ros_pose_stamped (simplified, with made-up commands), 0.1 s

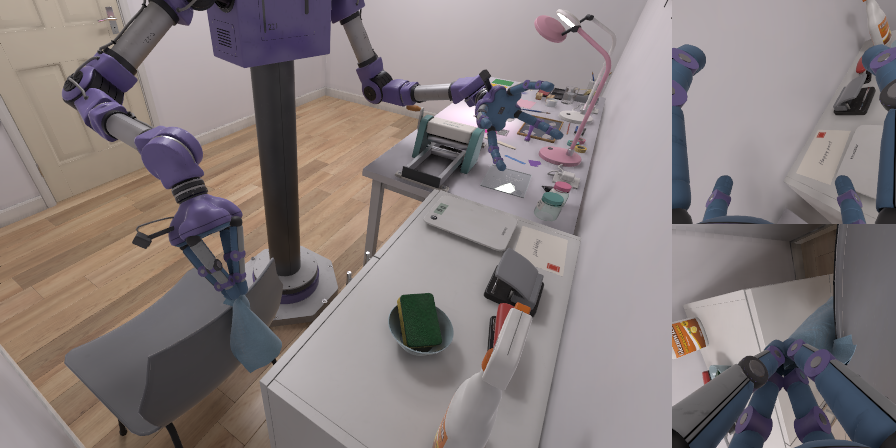R 629 -540 878, 65 -2 -76, -51 73 -46, 0, tips 0 -10 184, 11 -2 184, -1 10 183, -10 -1 184. L 782 228 1046, 83 -55 -7, -53 -83 17, 195, tips 0 110 179, 110 0 179, 0 -110 179, -110 0 179. Camera 1094 -735 1388, -57 56 -60, 68 73 4
right_pose: {position: {x: 0.6287, y: -0.5404, z: 0.8782}, orientation: {x: -0.345, y: 0.872, z: -0.135, w: 0.319}}
right_gripper: {position: 0.0000}
right_thumb: {thumb_x: 0.0000, thumb_y: -0.0099, thumb_z: 0.1835}
right_index: {index_x: 0.0112, index_y: -0.0016, index_z: 0.1836}
right_middle: {middle_x: -0.0012, middle_y: 0.0096, middle_z: 0.1833}
right_ring: {ring_x: -0.0097, ring_y: -0.0008, ring_z: 0.1835}
left_pose: {position: {x: 0.7819, y: 0.2281, z: 1.0457}, orientation: {x: 0.716, y: -0.150, z: 0.634, w: 0.252}}
left_gripper: {position: 0.1954}
left_thumb: {thumb_x: 0.0000, thumb_y: 0.1098, thumb_z: 0.1788}
left_index: {index_x: 0.1099, index_y: 0.0000, index_z: 0.1788}
left_middle: {middle_x: 0.0000, middle_y: -0.1099, middle_z: 0.1788}
left_ring: {ring_x: -0.1099, ring_y: 0.0000, ring_z: 0.1788}

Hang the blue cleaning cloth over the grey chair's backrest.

right_pose: {position: {x: 0.5943, y: -0.5484, z: 0.8678}, orientation: {x: -0.273, y: 0.904, z: -0.155, w: 0.291}}
right_thumb: {thumb_x: 0.0000, thumb_y: 0.0181, thumb_z: 0.1685}
right_index: {index_x: -0.0228, index_y: 0.0004, index_z: 0.1616}
right_middle: {middle_x: -0.0002, middle_y: -0.0254, middle_z: 0.1623}
right_ring: {ring_x: 0.0263, ring_y: 0.0002, ring_z: 0.1626}
left_pose: {position: {x: 0.7819, y: 0.2282, z: 1.0458}, orientation: {x: 0.716, y: -0.150, z: 0.634, w: 0.251}}
